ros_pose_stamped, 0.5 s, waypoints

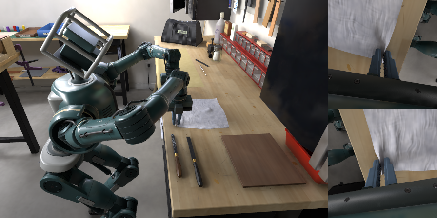R 420 -99 18, -1 12 -99, 100 2 -1, 10. L 421 101 18, -1 -12 -99, -100 1 1, 8. Base. Camera 318 -839 564, 5 84 -55, 100 -7 0
right_pose: {position: {x: 0.4198, y: -0.0991, z: 0.0179}, orientation: {x: -0.701, y: -0.711, z: -0.039, w: 0.044}}
right_gripper: {position: 0.0096}
left_pose: {position: {x: 0.4212, y: 0.1007, z: 0.0179}, orientation: {x: 0.704, y: -0.708, z: 0.041, w: 0.045}}
left_gripper: {position: 0.0078}
base: {forward: 0.0000, left: 0.0000, turn_left: 0.000}

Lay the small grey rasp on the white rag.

right_pose: {position: {x: 0.3916, y: -0.1109, z: 0.0375}, orientation: {x: -0.703, y: -0.709, z: -0.038, w: 0.042}}
right_gripper: {position: 0.0282}
left_pose: {position: {x: 0.3934, y: 0.1054, z: 0.0398}, orientation: {x: 0.703, y: -0.708, z: 0.046, w: 0.044}}
left_gripper: {position: 0.0282}
base: {forward: -0.0001, left: -0.0001, turn_left: 0.000}
